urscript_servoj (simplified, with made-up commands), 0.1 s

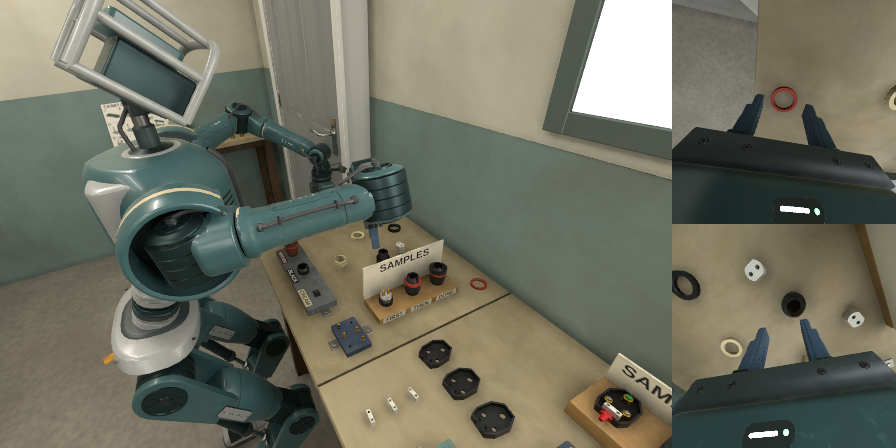R joints 97 14 -109 87 -88 74 -85, 489 -29 70, 10 -4 -99, -38 -93 0, 45. L joints 100 50 -119 100 -88 68 -135, 463 265 33, 0 0 -100, -5 -100 0, 54. Torso joints 334. Base. Camera 103 -684 598, 33 79 -53, 90 -43 -8
right: servoj([1.6942, 0.2446, -1.8996, 1.5187, -1.5428, 1.2880, -1.4878])
right: rq_move(152)
left: servoj([1.7389, 0.8773, -2.0807, 1.7440, -1.5283, 1.1786, -2.3613])
left: rq_move(129)
set_torso([0.334])
set_base([0.000, 0.000, 0.0000])

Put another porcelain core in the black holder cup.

right: servoj([1.6312, 0.1820, -1.8674, 1.2269, -1.4618, 1.3191, -1.6029])
left: servoj([1.7386, 0.8776, -2.0807, 1.7437, -1.5278, 1.1783, -2.3621])
set_base([0.000, 0.000, -0.0001])
